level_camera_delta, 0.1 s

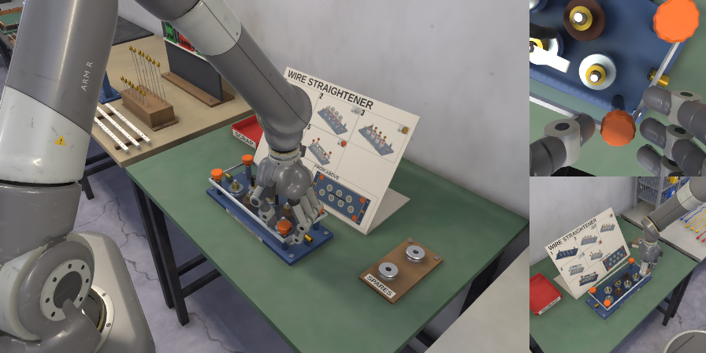R 20 633 672, 0 100 0, 88 0 -48, 40, tips 0 -32 176, 30 30 178, 0 30 178, -30 30 178. Base. Camera 725, -2 60 80, 100 4 0

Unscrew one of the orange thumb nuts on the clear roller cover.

R500500500500558500501t500500500i500500500m500500500r500500500
